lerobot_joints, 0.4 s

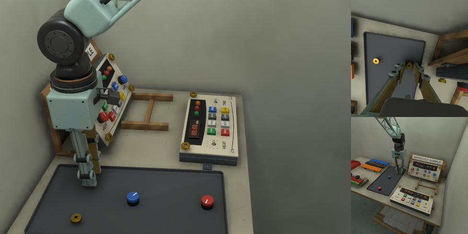R joints -5 56 74 0 50 1, 979 83 34, 0 0 -100, 7 -100 0, 33. Torso joints 145. Base. Camera 706 673 604, 10 -83 -56, -99 -12 0
{"j1.pos": -5.0, "j2.pos": 56.0, "j3.pos": 74.0, "j4.pos": 0.0, "j5.pos": 50.2, "j6.pos": 1.1, "grip.pos": 19, "t1.pos": 144.6, "forward.pos": 0.0, "left.pos": 0.0, "turn_left.pos": 0.0}

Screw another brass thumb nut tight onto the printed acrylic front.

{"j1.pos": -5.0, "j2.pos": 56.1, "j3.pos": 74.1, "j4.pos": 0.0, "j5.pos": 49.9, "j6.pos": 1.1, "grip.pos": 6, "t1.pos": 144.6, "forward.pos": 0.2, "left.pos": 0.0, "turn_left.pos": 0.0}
